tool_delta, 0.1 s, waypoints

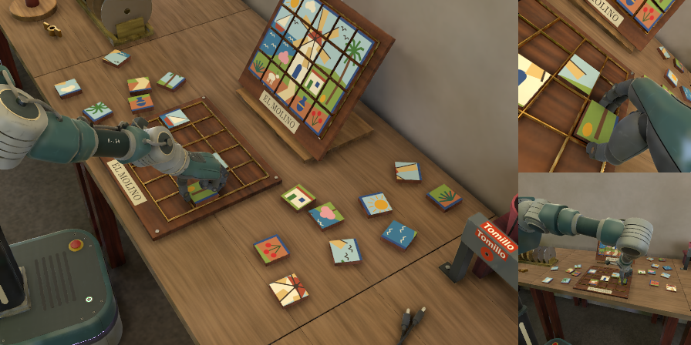R -120 998 937, 0 100 1, 85 0 53, 53, tips 16 12 125, 24 80 125, 7 80 125, -10 43 56, -22 41 51. Base. Camera 1848, 0 71 71, 100 -1 0

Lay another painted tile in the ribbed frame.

R500499502500500500486t500499500i500499500m500499500r500500500l501499501
